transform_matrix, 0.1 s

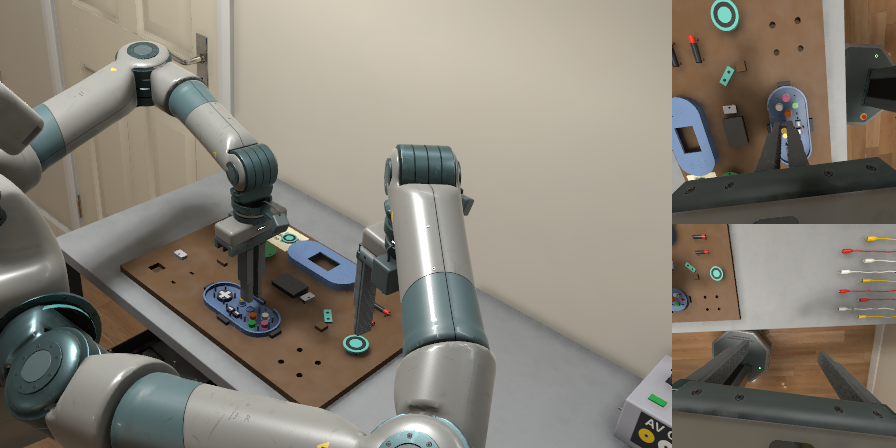R 443 -367 278, 0 0 -100, 0 -100 0, 128. L 497 80 61, 0 0 -100, -98 -19 0, 11. Base. Camera -91 -901 945, 52 66 -54, 81 -58 6
right matrix: 1.000 0.000 -0.003 0.443 0.000 -1.000 0.002 -0.367 -0.003 -0.002 -1.000 0.278; gripper: 0.128
left matrix: 0.187 -0.982 0.001 0.497 -0.982 -0.187 -0.003 0.080 0.004 -0.001 -1.000 0.061; gripper: 0.011
base: 0.000 0.000 0.000

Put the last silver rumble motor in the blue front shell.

right matrix: 1.000 0.000 -0.002 0.443 0.000 -1.000 0.000 -0.367 -0.002 0.000 -1.000 0.278
left matrix: 0.188 -0.982 0.001 0.498 -0.982 -0.188 0.000 0.081 0.000 -0.001 -1.000 0.058; gripper: 0.009
